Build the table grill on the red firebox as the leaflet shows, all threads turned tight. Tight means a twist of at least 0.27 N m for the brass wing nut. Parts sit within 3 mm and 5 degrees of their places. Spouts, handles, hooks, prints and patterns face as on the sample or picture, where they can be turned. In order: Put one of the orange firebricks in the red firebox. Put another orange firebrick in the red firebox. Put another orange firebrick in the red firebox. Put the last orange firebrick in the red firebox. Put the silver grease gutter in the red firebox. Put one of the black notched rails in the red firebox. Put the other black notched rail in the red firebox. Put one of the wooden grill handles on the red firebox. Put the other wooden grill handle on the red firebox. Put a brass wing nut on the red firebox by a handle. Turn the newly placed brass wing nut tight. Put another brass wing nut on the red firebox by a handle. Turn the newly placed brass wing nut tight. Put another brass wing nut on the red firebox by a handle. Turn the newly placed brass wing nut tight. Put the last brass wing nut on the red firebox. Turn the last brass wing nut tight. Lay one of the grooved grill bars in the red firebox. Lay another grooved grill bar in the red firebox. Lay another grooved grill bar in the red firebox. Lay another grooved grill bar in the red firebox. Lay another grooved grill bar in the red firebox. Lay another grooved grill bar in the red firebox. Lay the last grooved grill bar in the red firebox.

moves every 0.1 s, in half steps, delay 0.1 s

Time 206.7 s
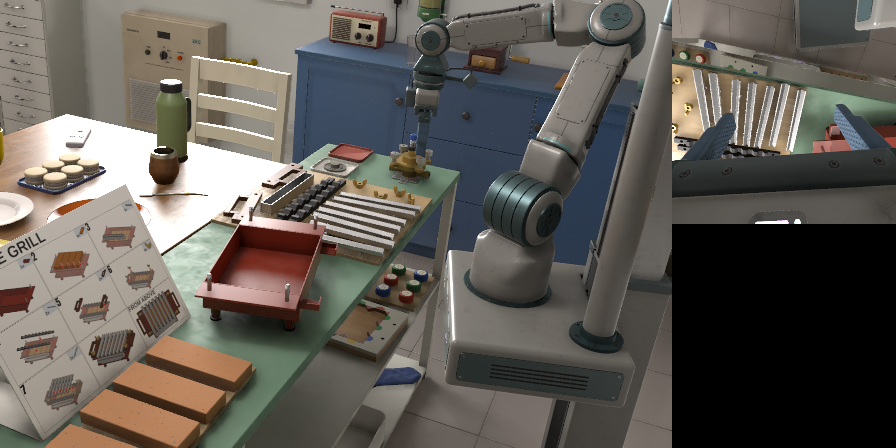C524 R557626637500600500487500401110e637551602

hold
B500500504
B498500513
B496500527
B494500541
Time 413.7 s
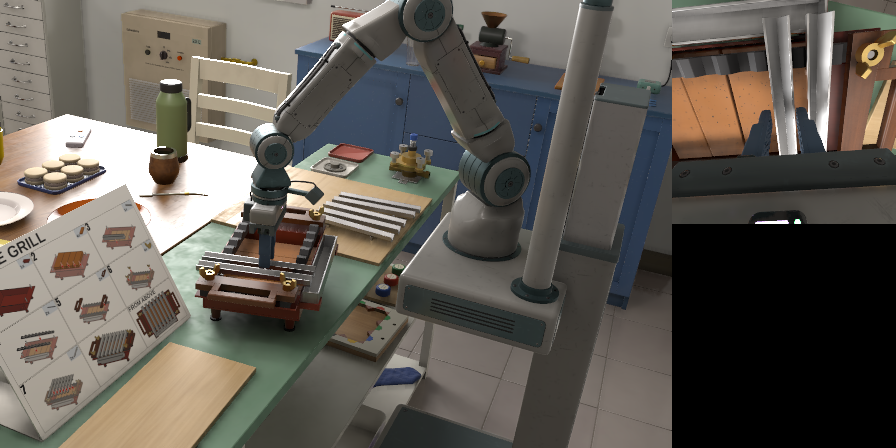C524 R482663567500600500485500401027e545542586

R557462571500508500500
R563478583500510500500
R566492590501510498500
R563496593501510498500
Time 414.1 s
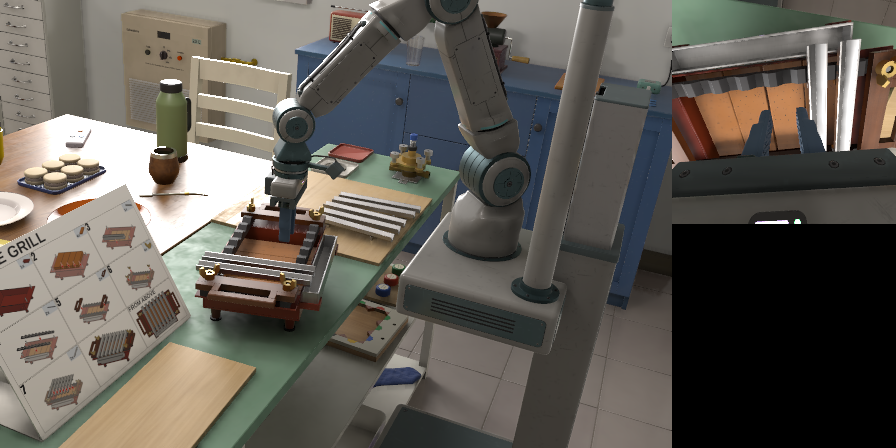C524 R495656583500600499478499402027e557535594

R560500594501510498500
R557504598500510500500
R555508599500510500500
R550510600500510500500
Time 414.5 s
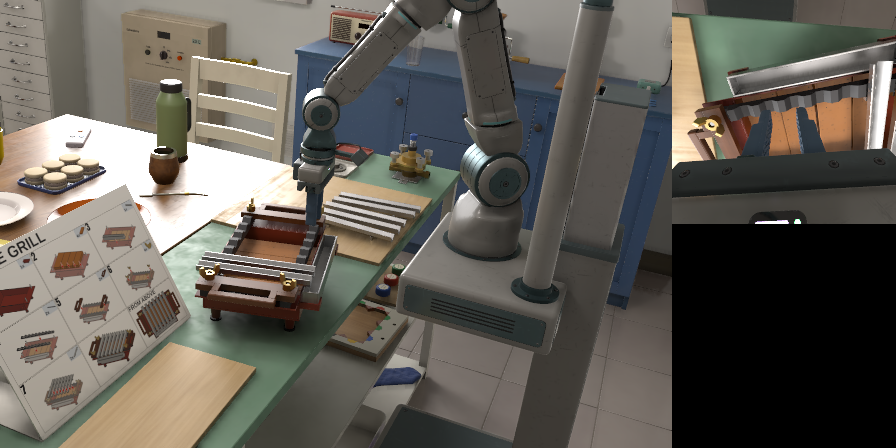C524 R507657603500600499471499404027e566532600

R548512599501508498500
R546514601502508499500
R541518602502510501500
R539522603500510500500
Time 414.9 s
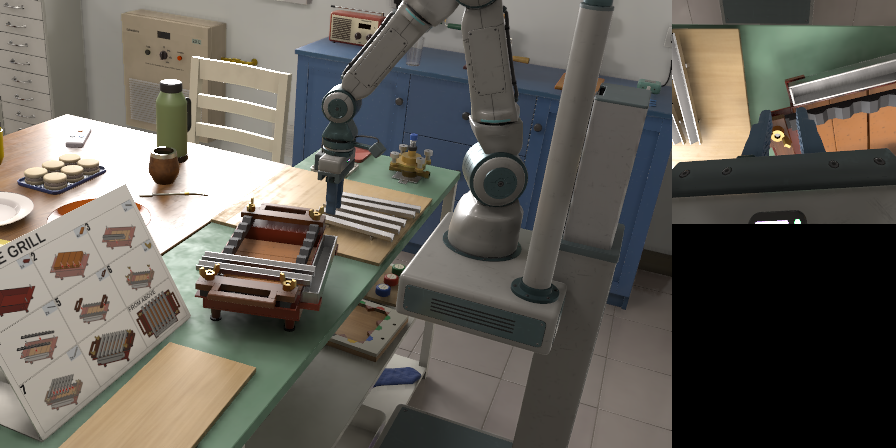C524 R515659620500600500466500406027e568532605

R535526604500510500500
R533530603501510498500
R529536602502510499500
R525544599502508501500
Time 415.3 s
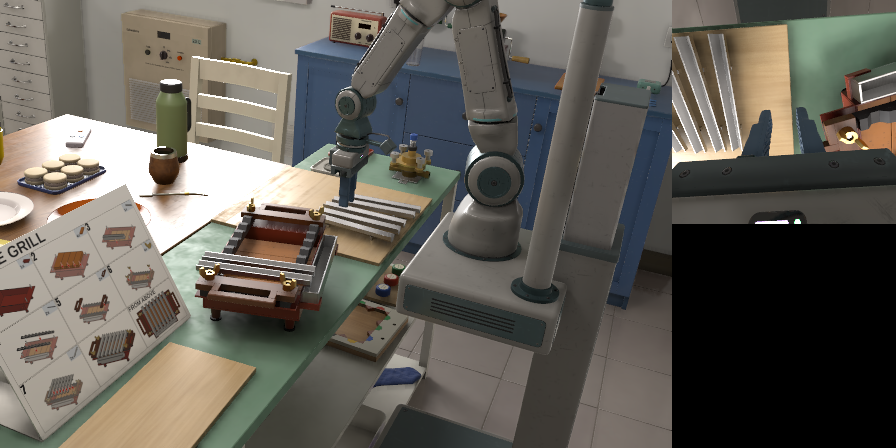C524 R522664641500600499460499409027e562534613

R518554590502508501500
R515560579500508500500
R508560552
R504552528500502500500
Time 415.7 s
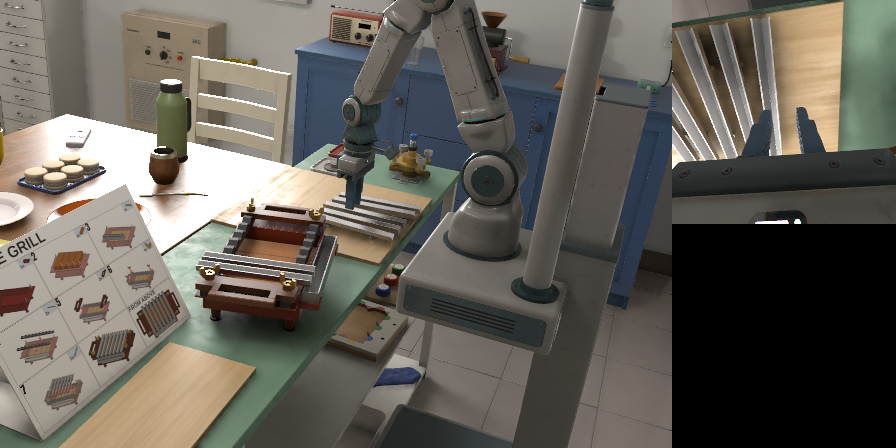C524 R526676659500600499454499411027e552541626

R501532511502502501500
hold
hold
hold
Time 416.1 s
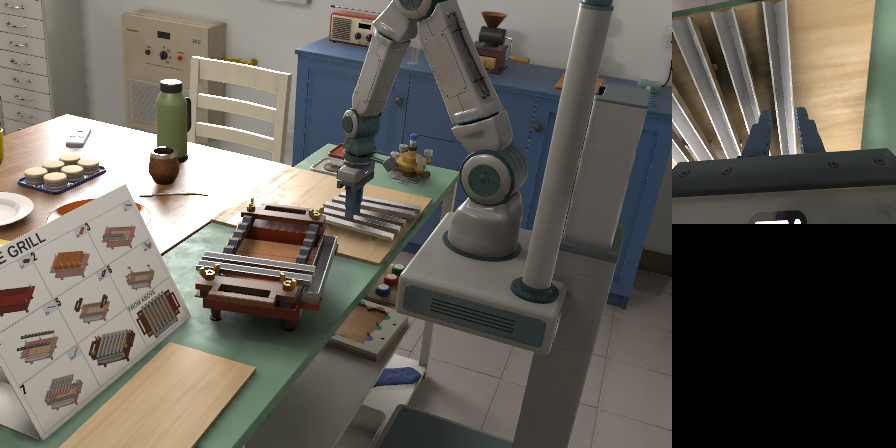C524 R526681661500600500454500411027e549543630

hold
R500510500500500500508
R500522500
R500532500
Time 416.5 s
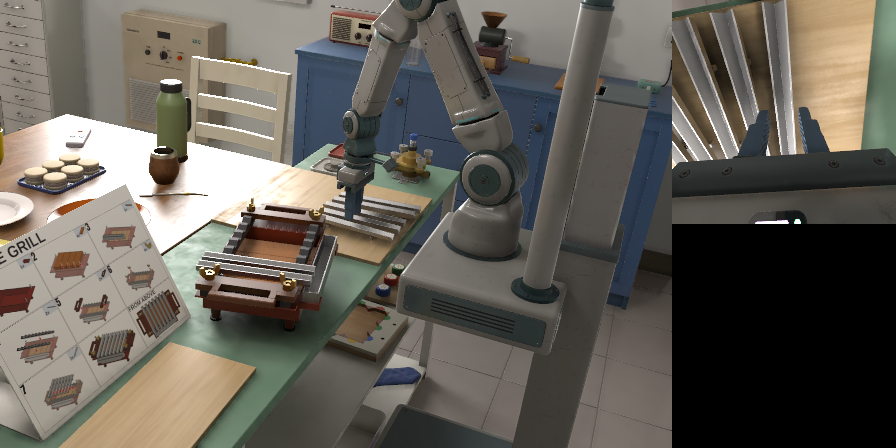C524 R526684661500600500454500411035e548544631

R500534500
R500530500
R500524500
R500514500
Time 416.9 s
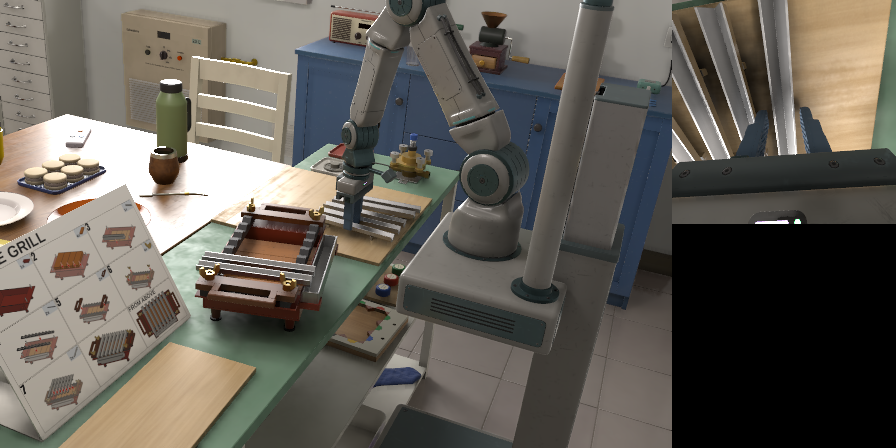C524 R526689661500600500454500411035e545548635

hold
hold
hold
R500500500500500500465
hold
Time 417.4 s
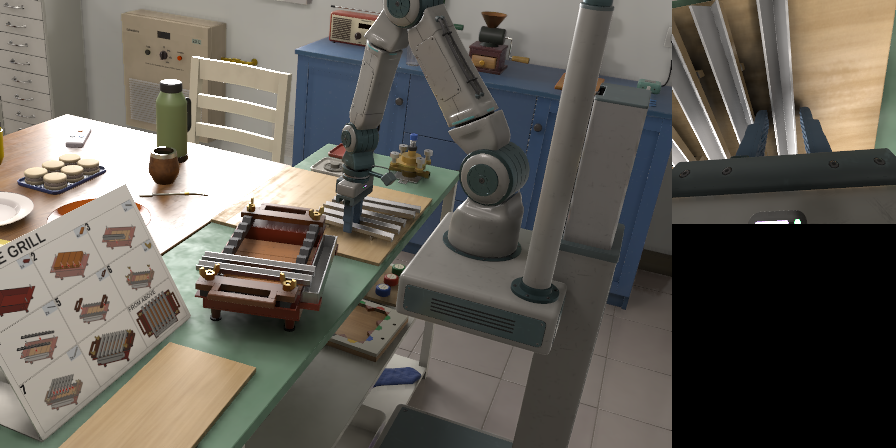C524 R526690661500600500454500411029e545549636

hold
hold
R500486500
R500464500
R497438495500498500500e528464448
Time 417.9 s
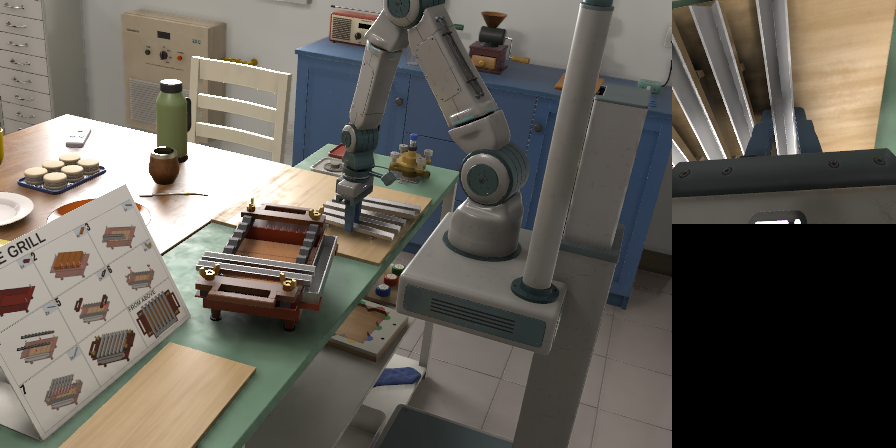C524 R526689661500600500454500411023e546547634

R493414488
R484406470500496500500
R474410453500494500500
R465424436500492500500
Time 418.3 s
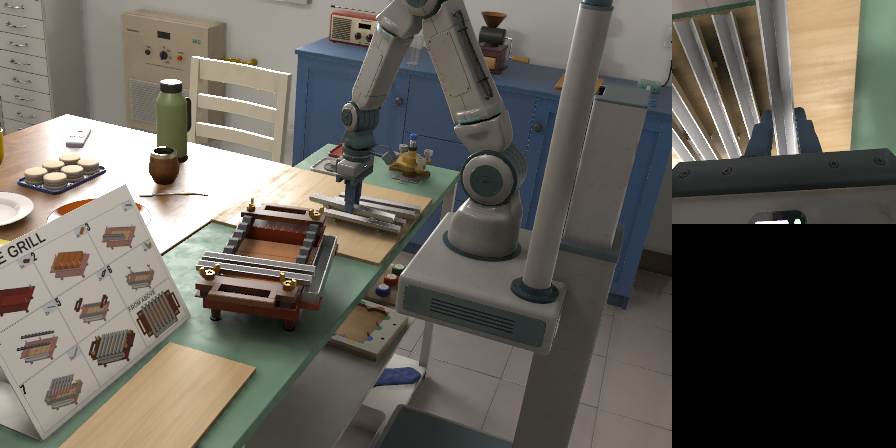C524 R524672657500600500455500410023e556538619

R456436423500490500500
R454446416500490500500
R451456411500490500500
R450464408500490500500
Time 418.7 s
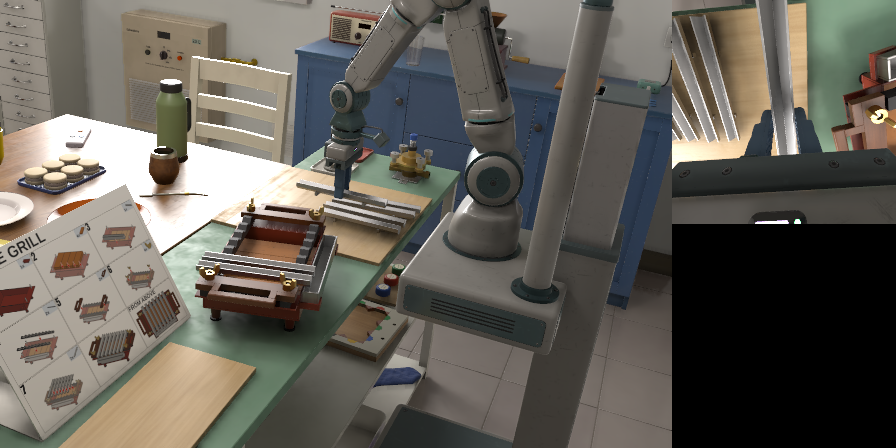C524 R515660641500600500461500408023e563533609

R448470408500490500500
R448474406500490500500
R448478406498490499500
R449484404498490499500
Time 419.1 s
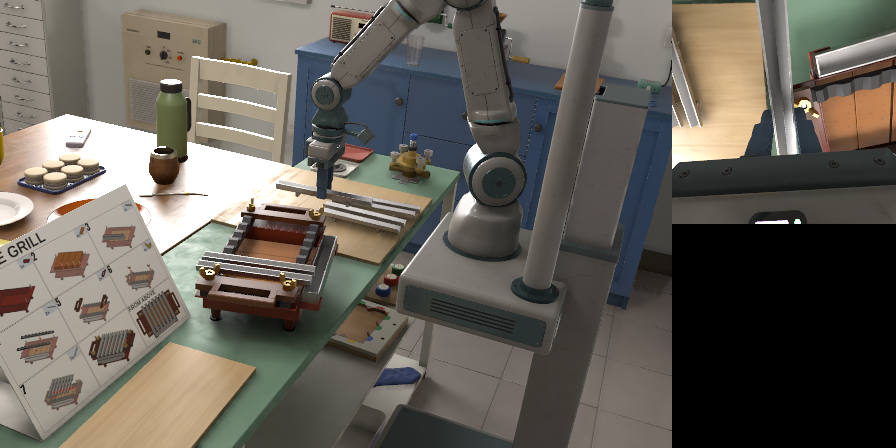C524 R505654622500600500468500405023e564533604

R448488406500490500500
R447492403499490502500
R447496403499490502500
R447502403500490500500
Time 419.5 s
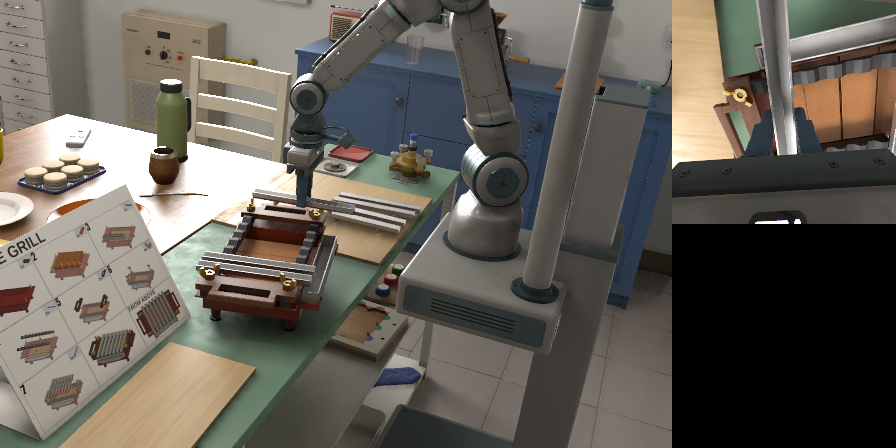C524 R494652603500600500475500403023e558535598

R448508406500490500500
R450518408499490502500
R454528416499490502500e450528458
R463536433498492499500
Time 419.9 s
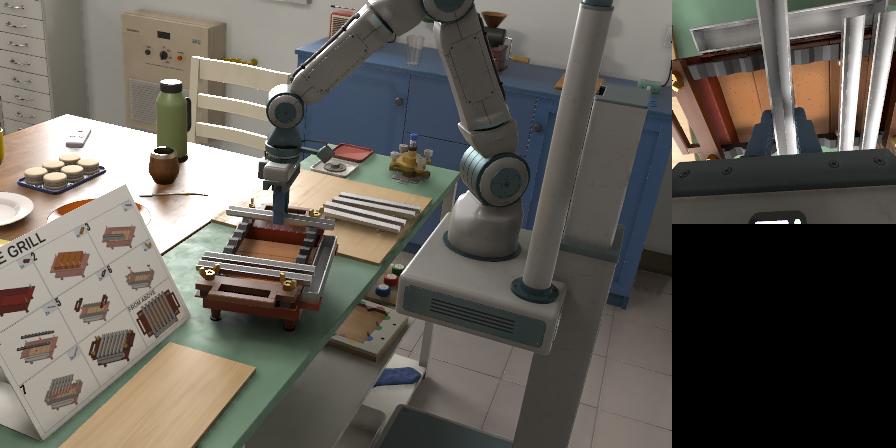C524 R483655584500600500481500402023e549540591

R475542457
R489534480499498502500
R497516495
hold
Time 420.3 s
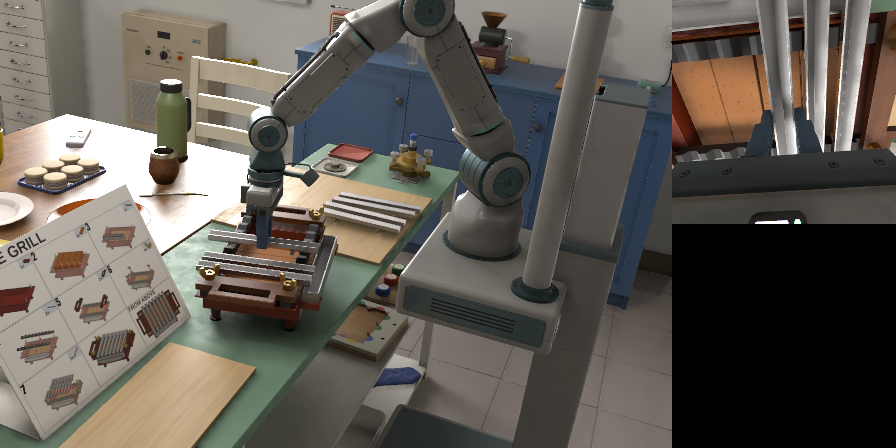C524 R479663576500600500485500401023e542544587

hold
hold
R502504501
R500512500
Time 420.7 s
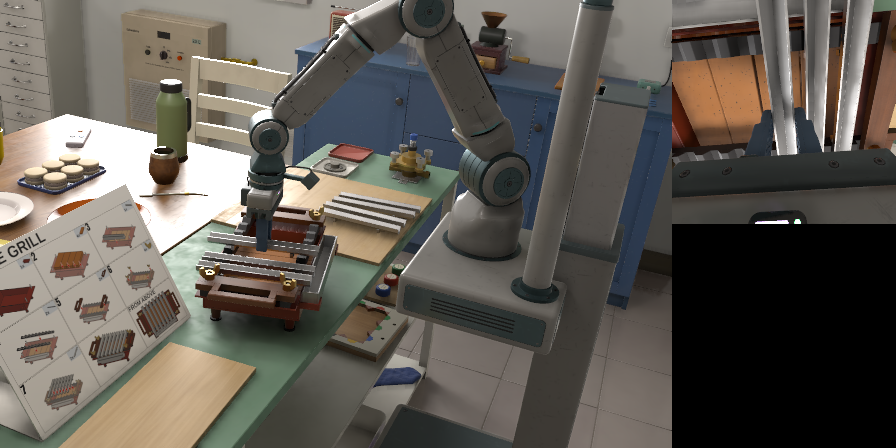C524 R479663576500600500485500401023e542544587

R500518500
R500520500
R502520501
R502518501
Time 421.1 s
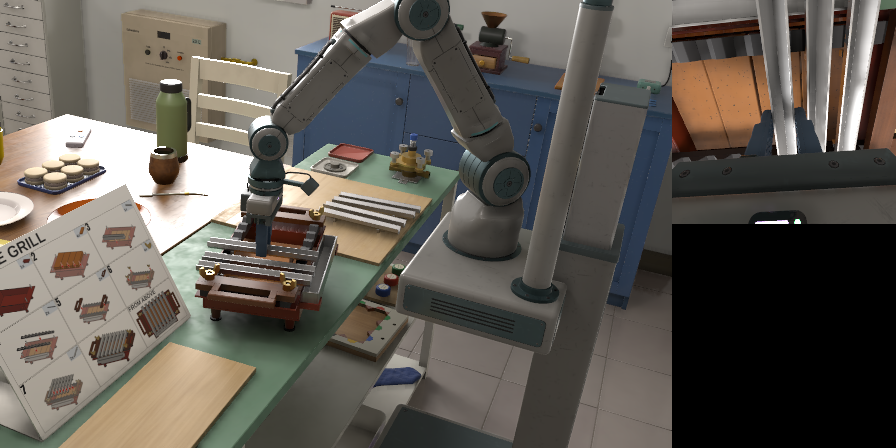C524 R479667576500600500485500401023e540545587

hold
R500502500
hold
hold
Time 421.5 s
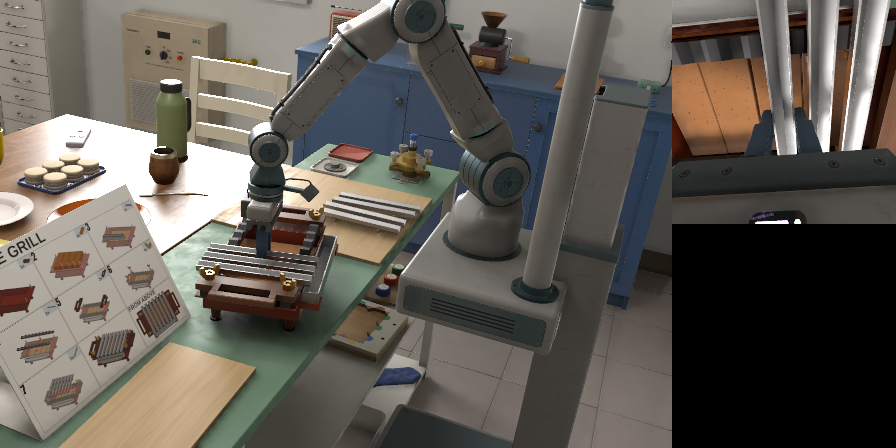C524 R479669576500600500485500401023e539546586

hold
R499500502500500500510
R499500502500500500504
R502496501
R502476501
R503454505
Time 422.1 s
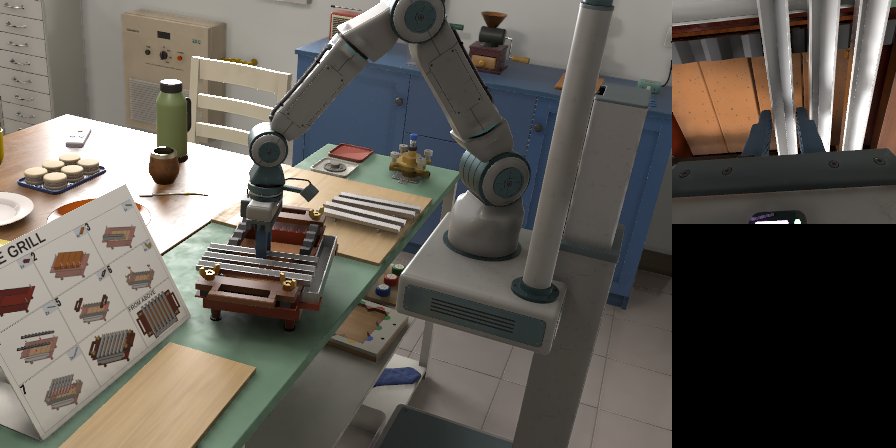C524 R479667576500600500485500401027e540545587

R514442529500504500500
R531446559
R546462584499506498500
R551478596498508499500
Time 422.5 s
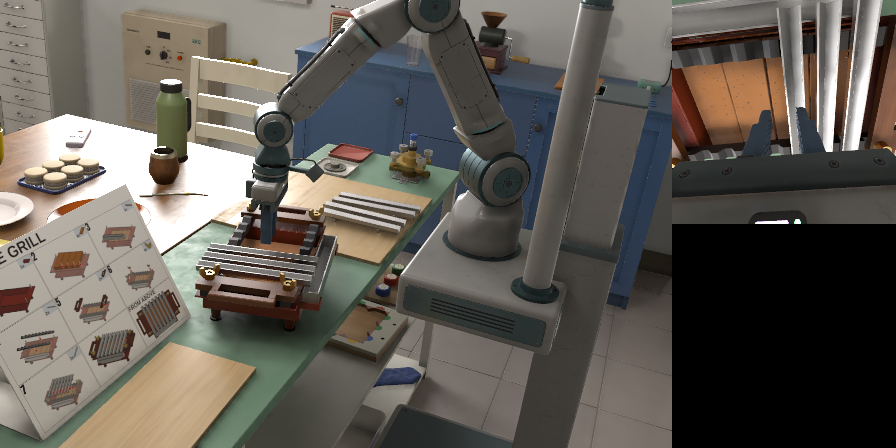C524 R483658584500600500483500401027e549539593

R554490601500508500500
R554494601502508501500
R556500602501508498500
R554502601501508498500
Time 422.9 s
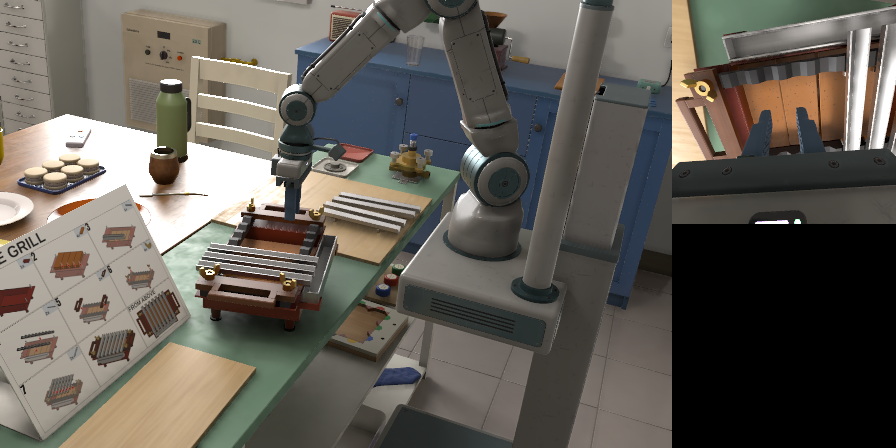C524 R494656604500600500477500403027e558535600

R553506603501508498500
R554508601500508500500
R556512602500508500500
R554512601502508501500
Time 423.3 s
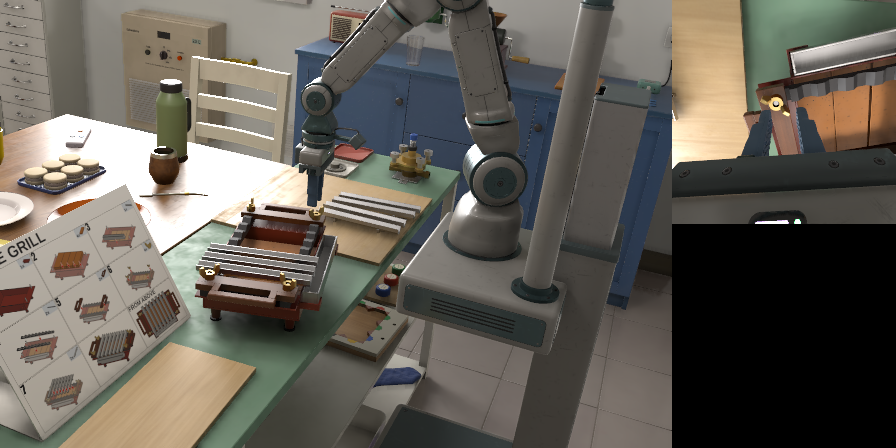C524 R505657624500600499472499404027e562533606

R554514601502508501500
R553520599500508500500
R552524600501508498500
R553528599501506498500
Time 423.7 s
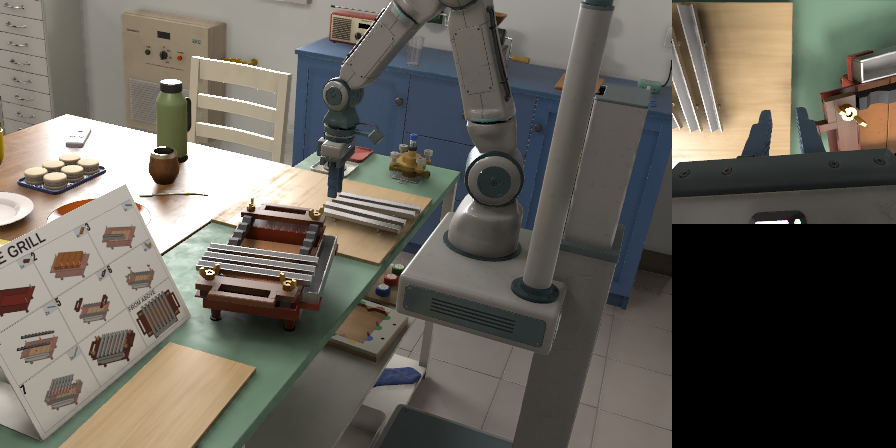C524 R516660644500600499466499406027e562534613

R553534597500506500500
R550544594502508501500
R543558583502508501500
R533568566
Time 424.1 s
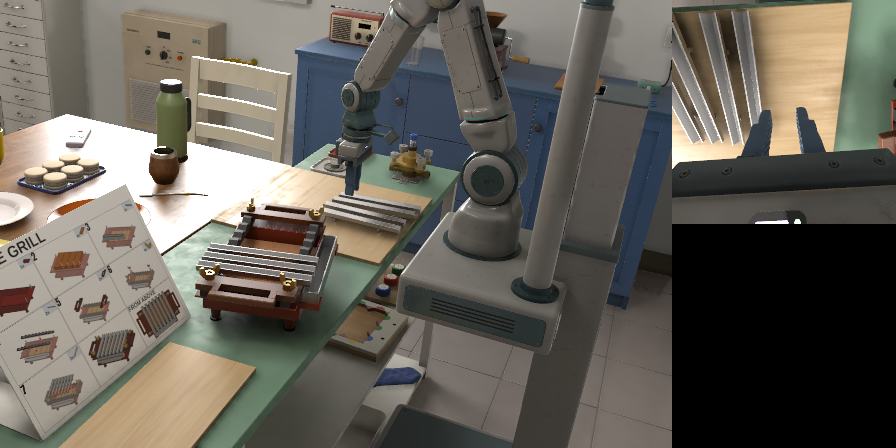C524 R526668664500600499461499408027e557538625

R522566540500504500500
R510556515
R502534501
hold
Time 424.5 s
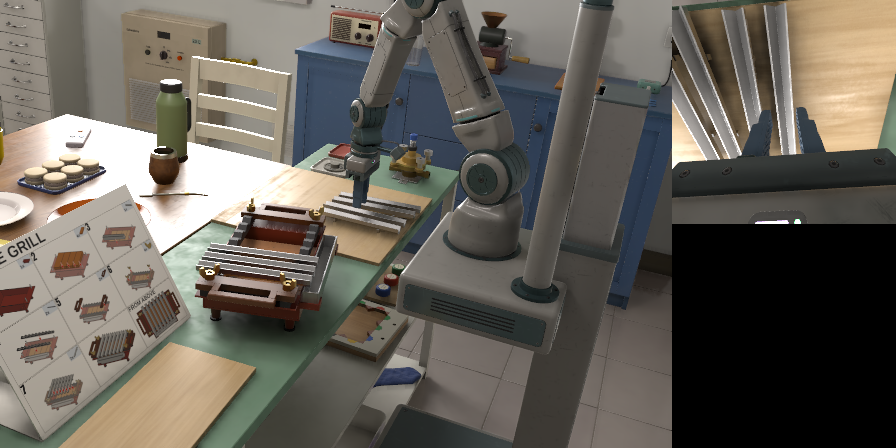C524 R530681671500600499459499409027e551544635

hold
hold
hold
R500510500500500500508
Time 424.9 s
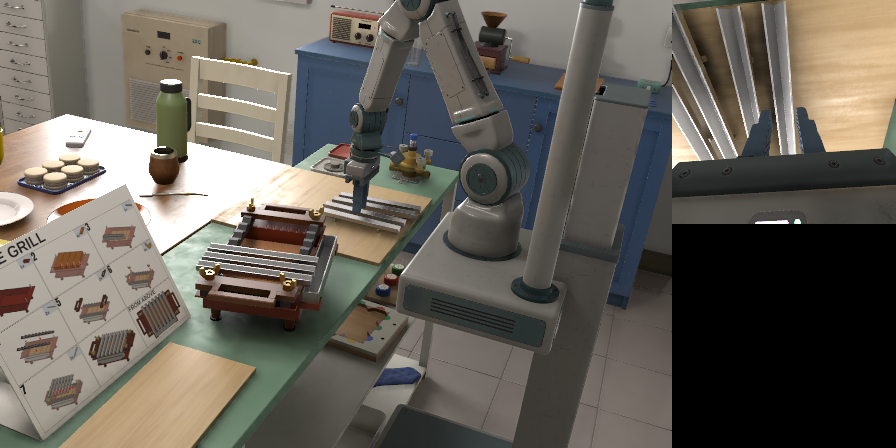C524 R530681671500600500459500409027e551544635

R500522500
R500532500
R499532502
R500530500
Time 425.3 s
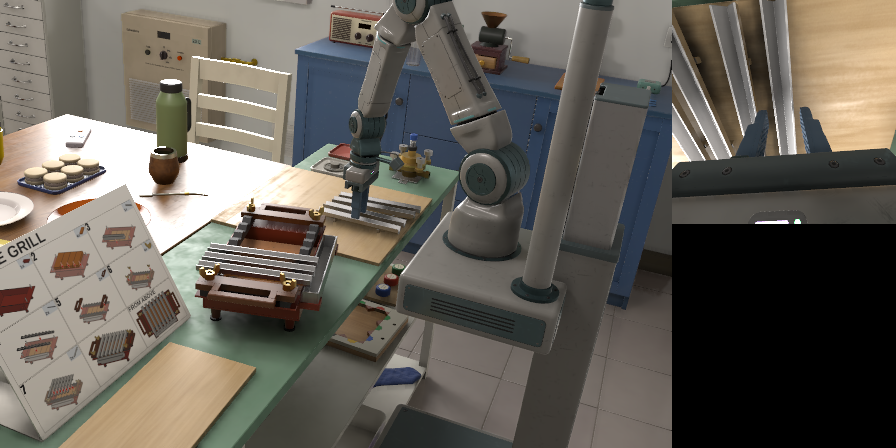C524 R530687671500600499459500409035e548548639

R500524500
R500514500
hold
hold
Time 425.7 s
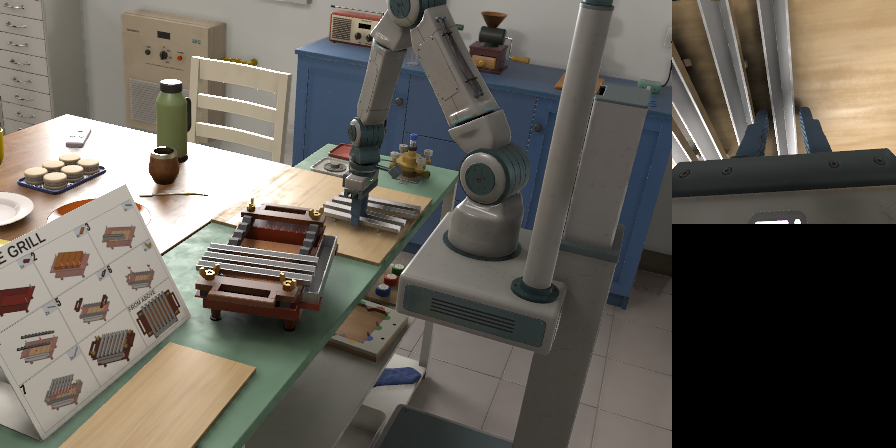C524 R530690671500600500459500409035e547550641

hold
R500500500500498500465
hold
hold
hold
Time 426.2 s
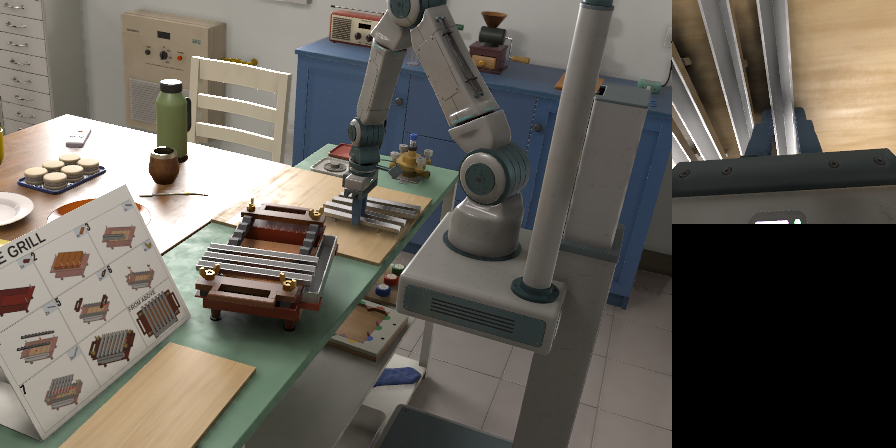C524 R530690671500600499460499408023e547550641

R500488500e497494482
R501466498e508480467
R495438490e521464448
R489416480500498500500e537452431
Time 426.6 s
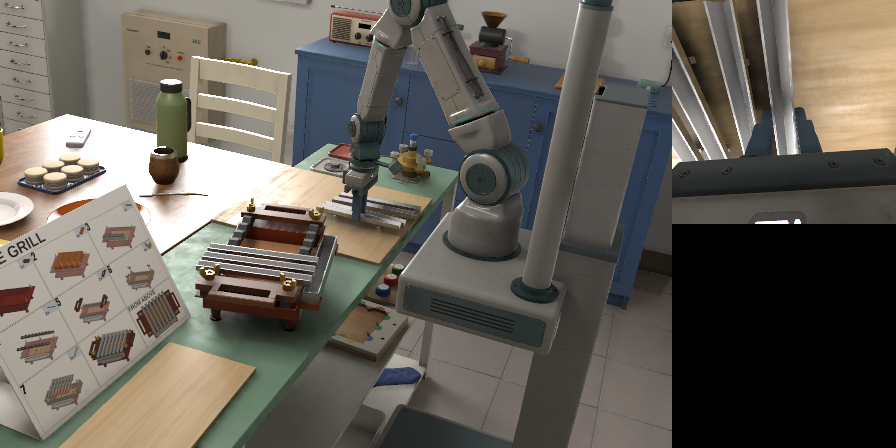C524 R530684670500600499460500408023e549546636

R478410462500496500500e541452422
R468416445501494498500e544458421
R460426430501494498500e540466426
R456438423500492500500
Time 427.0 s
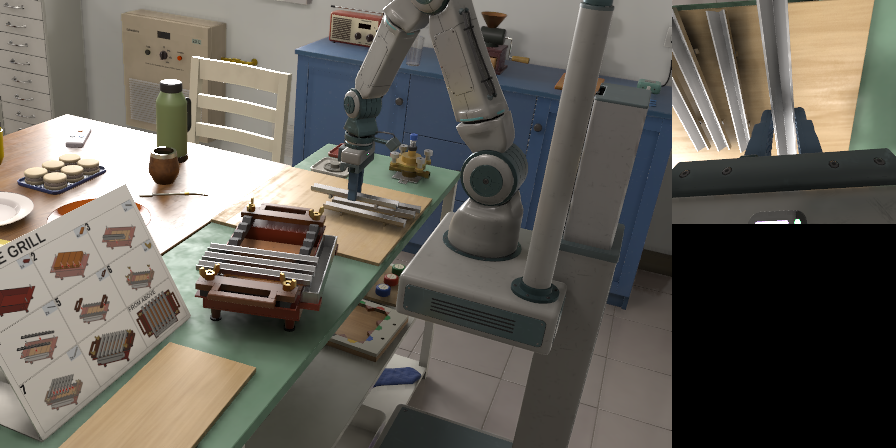C524 R524667660501600500463500407023e557537620

R451446417499492502500
R450456415500492500500
R446462412500492500500
R445468409500492500500
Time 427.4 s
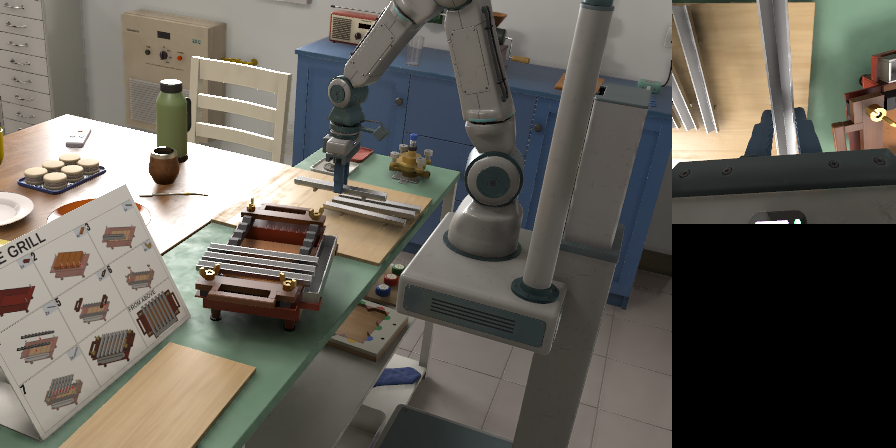C524 R514658643501600500468500405023e563534610

R446472407500492500500
R446478405500492500500
R446482405499492502500
R446486405498492501500
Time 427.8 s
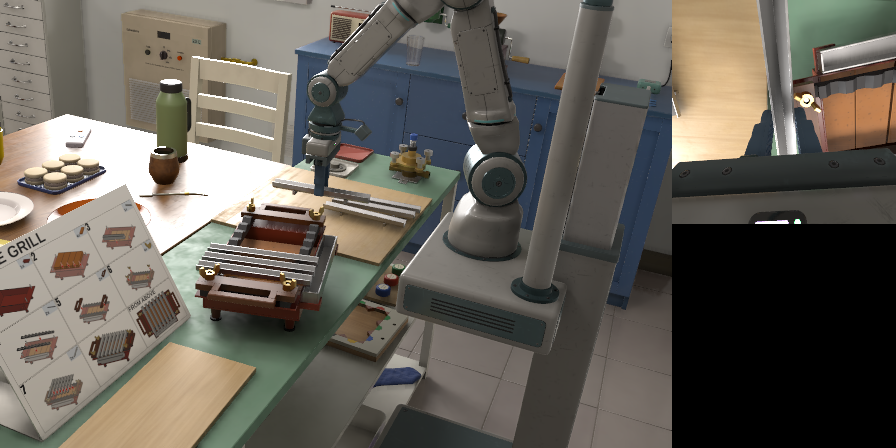C524 R501653622500600500474500403023e563533604

R446490407498492499500
R444496405500492500500
R444502405500492500500
R446506405499492502500
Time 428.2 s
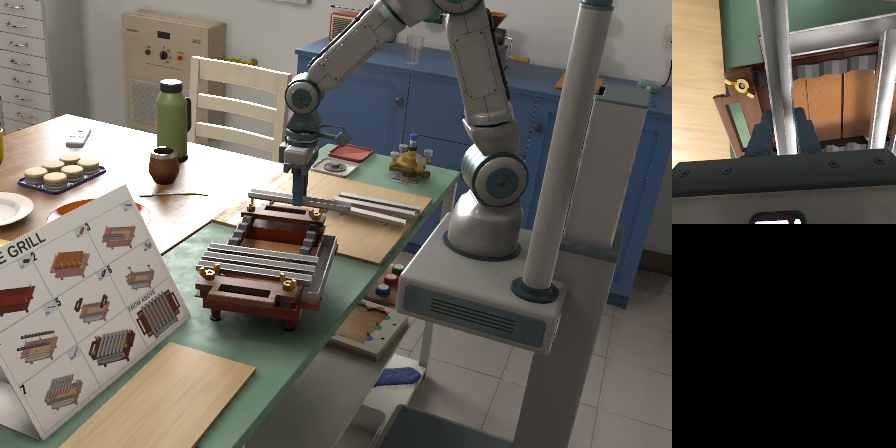C524 R491653605501600500479500402023e557535599

R447516410500492500500
R450526415500492500500
R461536433
R477540458498496501500e460524474
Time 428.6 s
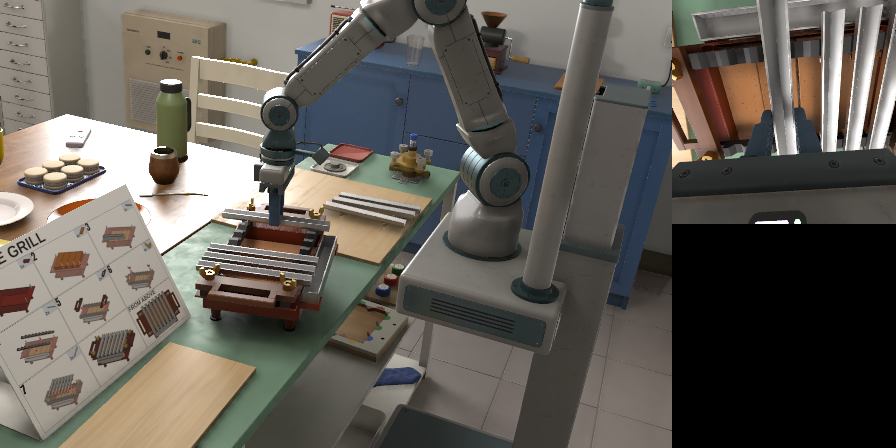C524 R482658588501600500484501401023e547540593

R491534481
R495516494
hold
hold
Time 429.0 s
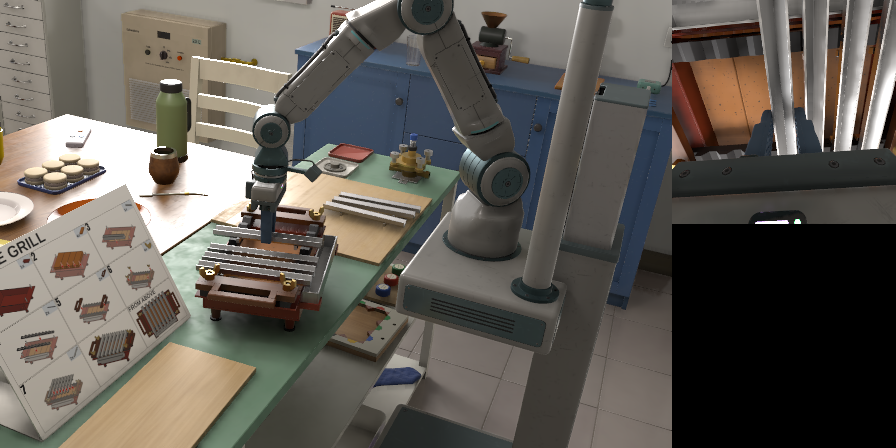C524 R480663585501600499485499401023e543543591

hold
R502504501
R502512501
R500518500
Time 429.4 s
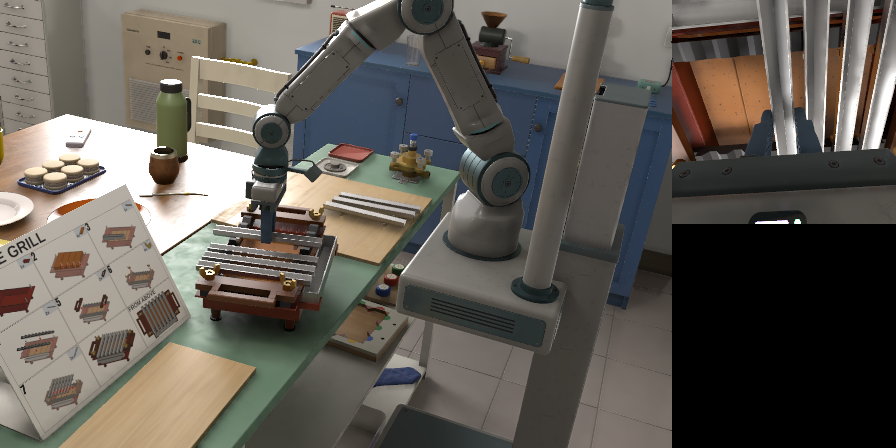C524 R480664585501600499485499401023e543543591

R500520500
R500520500
R502516501
R502508501
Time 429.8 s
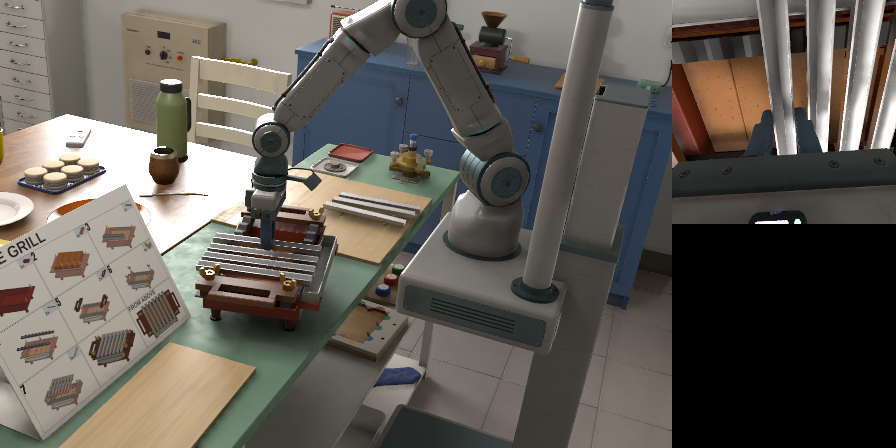C524 R480668585501600499485499401023e540545590

R502502501
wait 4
R500500500
hold
hold
R500502500500500500510
R500502500500500500504
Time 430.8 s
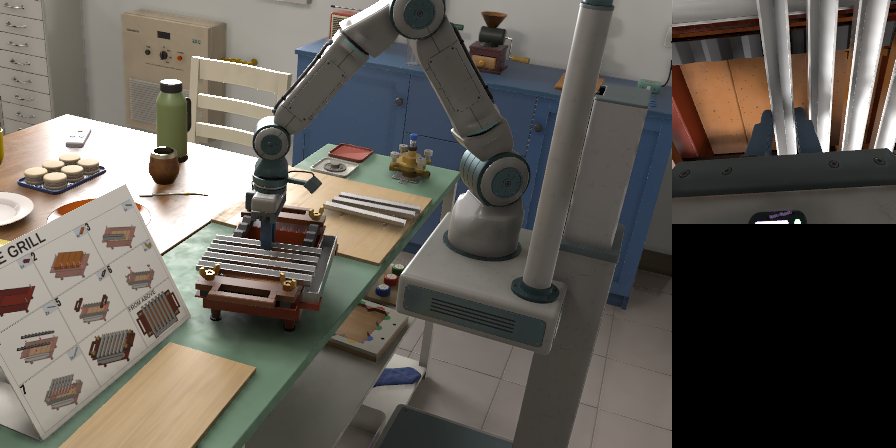C524 R480669585500600499485500401023e540545590

R500488500
R500464500
R510446515500502500500
R525442543500504500500
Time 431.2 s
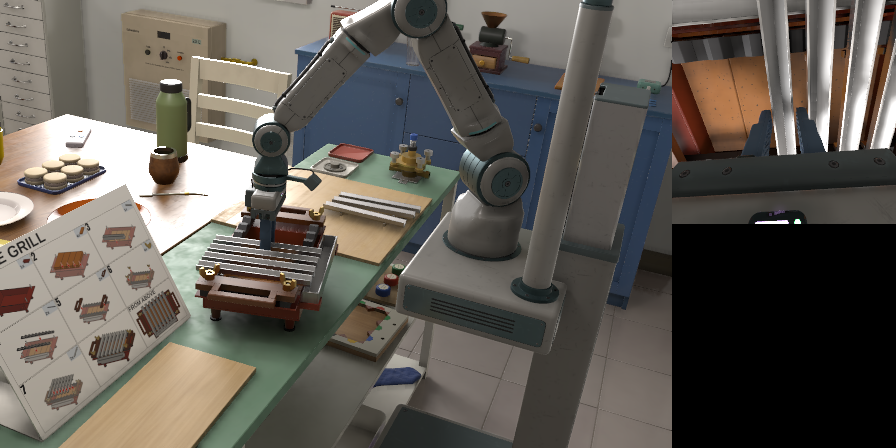C524 R480664585500600499485500401027e544542591

R542454572500506500500
R551472590500506500500
R555486597501508498500
R556494602501508498500
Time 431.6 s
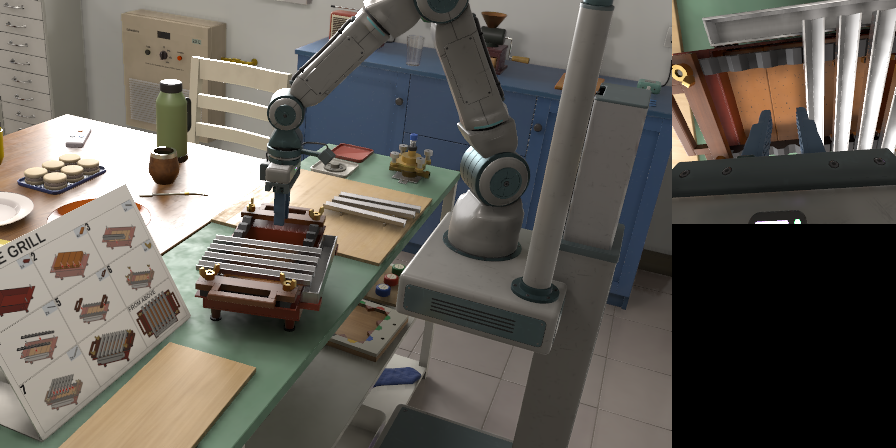C524 R489656600500600499481499402027e554537598

R556498602500508500500
R557504600500508500500
R557506600502508501500
R557508600502506499500
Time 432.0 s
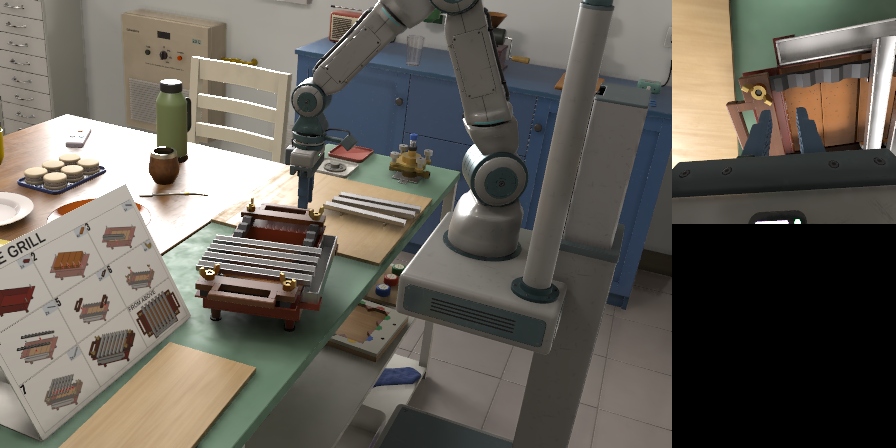C524 R500656620500600499475499403027e560534605

R557510600501508498500
R557514600500508500500
R555518599500508500500
R555518599500508500500
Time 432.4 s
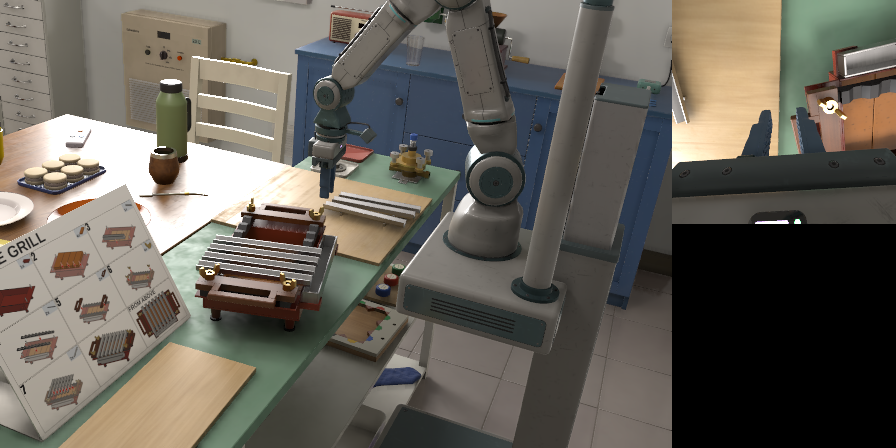C524 R512659640500600499470499405027e562534611

R555522599501508498500
R555528597502508499500
R554534595502506501500
R552538594500506500500
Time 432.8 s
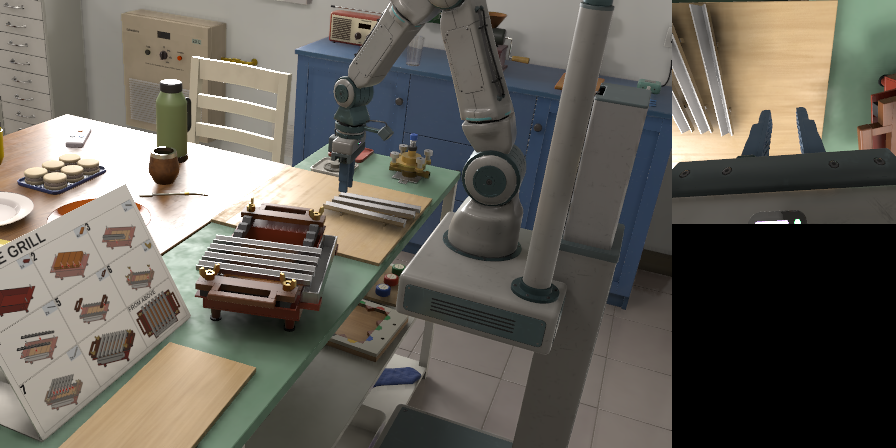C524 R523664660500600500465500406027e559536621

R549548589500506500500
R546558580500508500500
R535562560
R520558539502504501500
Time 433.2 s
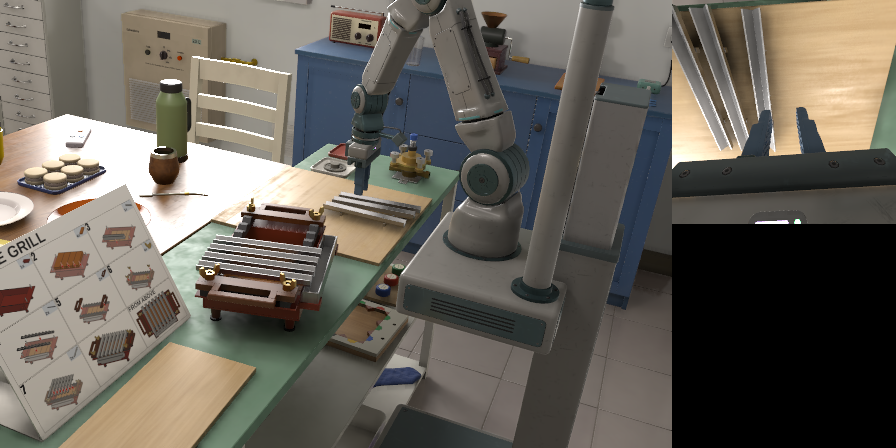C524 R533674677500600499461499408027e554543635

R510544517
R503522505
hold
hold
